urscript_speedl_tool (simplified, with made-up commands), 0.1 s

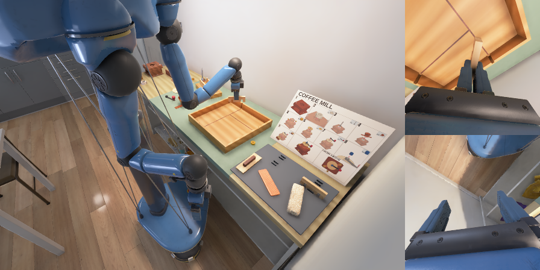R -40 652 338, 0 100 0, 15 0 99, 94. L 194 604 1031, 13 98 12, 23 -15 96, 10. Base. Camera 753, -3 67 75, 100 4 0

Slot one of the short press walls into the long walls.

right: speedl(in_tool([0.000, 0.000, 0.000, 0.00, 0.00, 0.00]), a=5)
right: rq_move(0)
left: speedl(in_tool([0.000, 0.000, 0.000, 0.00, 0.00, 0.00]), a=5)
left: rq_move(254)
set_base([-0.100, 0.108, 0.00])
